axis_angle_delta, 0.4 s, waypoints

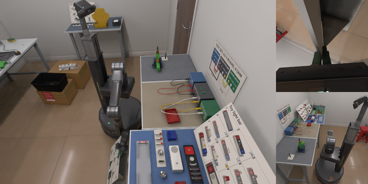R 149 -545 245, -19 -76 -62, 84 20 -50, 3. Base. Camera 563 -1129 1699, -21 70 -68, 97 23 -6

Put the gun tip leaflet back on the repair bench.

position: 0.1 -0.1 2.0; rotation: 0.44 -0.25 0.86 0.1; gripper: 0.0
base: 0.0 0.0 0.0
